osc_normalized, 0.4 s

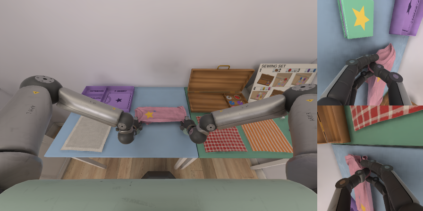R 478 -180 807, 67 0 -74, -74 1 -67, 0, tips 0 -10 143, 23 -12 140, 0 7 149, -23 -6 143. L 477 143 811, 67 0 -74, 74 0 67, 0, tips 0 7 144, 23 10 141, 0 -9 149, -23 5 144. Base. Head 0 52. Camera 130 -1 1444, 62 0 -79, 0 -100 0

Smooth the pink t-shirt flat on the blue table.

[0.053, 0.005, 0.052, -0.002, 0.028, 0.005, 1.00, 0.000, 0.000, 0.000, 0.000, 0.000, 0.000, 0.000, 0.000, 0.000, 0.000, 0.000, 0.000, 0.050, 0.003, 0.049, 0.001, 0.036, 0.007, 1.00, 0.000, 0.000, 0.000, 0.000, 0.000, 0.000, 0.000, 0.000, 0.000, 0.000, 0.000, 0.000, 0.000, 0.000, 0.000, 0.000, 0.000]
